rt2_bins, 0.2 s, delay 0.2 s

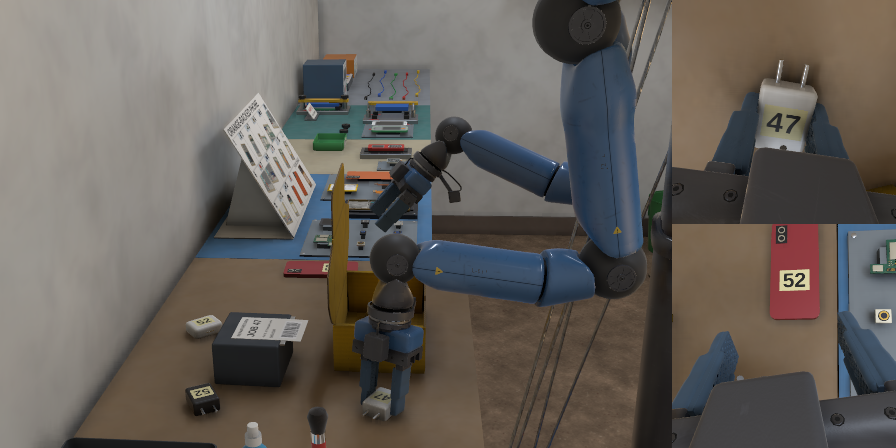R 460 -195 127, 62 25 -74, 38 -93 1, 86. L 320 323 17, 5 16 -99, 96 -27 0, 41. Base. Camera 32 1414 715, 29 -89 -34, -95 -30 -2

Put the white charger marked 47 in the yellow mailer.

0 128 128 128 128 128 128 21 130 124 149 129 127 109 179 128 128 128
